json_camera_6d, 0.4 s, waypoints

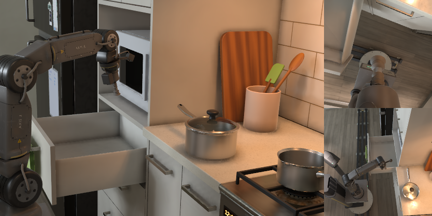R -157 -47 1610, 17 90 40, 85 8 -52, 40. Base. Camera 796, 4 -96 -27
{"arm": {"position": [-0.157, -0.047, 1.610], "rotation": [0.498, -0.431, 0.752, 0.851, 0.076, -0.520], "gripper": 0.040}, "base": [0.000, 0.000, 0.000]}

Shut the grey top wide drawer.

{"arm": {"position": [-0.278, -0.023, 1.659], "rotation": [0.152, -0.461, 0.874, 0.916, -0.267, -0.300], "gripper": 0.040}, "base": [0.000, 0.000, 0.000]}
